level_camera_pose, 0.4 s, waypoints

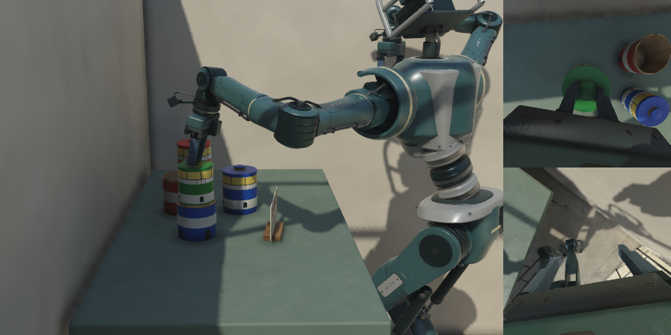R 473 267 2122, 0 100 0, 67 0 74, 110. L -146 396 1516, -24 97 7, 30 0 96, 33. Base. Camera 602, 0 27 96, 100 0 0
R618567781500600500567500574110 L464599629476597507530500596033 B500500500

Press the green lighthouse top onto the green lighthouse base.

L463599629476597507529500596048
